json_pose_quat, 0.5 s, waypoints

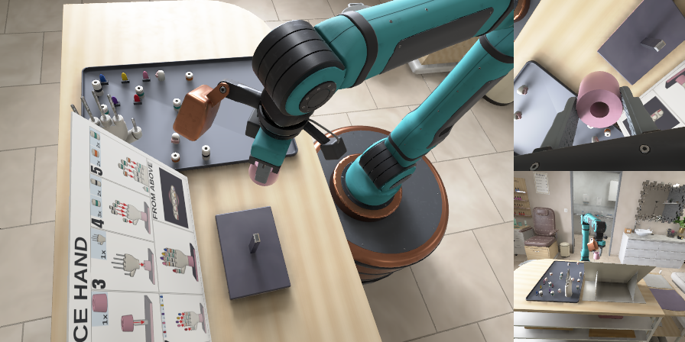R 567 123 182, 0 -1 -100, 58 81 -1, 50. Camera 723 382 692, -23 -42 -88, -96 26 12
{"arm": {"position": [0.567, 0.123, 0.182], "rotation": [0.000, 0.307, 0.952, -0.004], "gripper": 0.050}}

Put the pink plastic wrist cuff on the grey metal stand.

{"arm": {"position": [0.567, 0.182, 0.167], "rotation": [0.001, 0.331, 0.943, 0.000], "gripper": 0.039}}
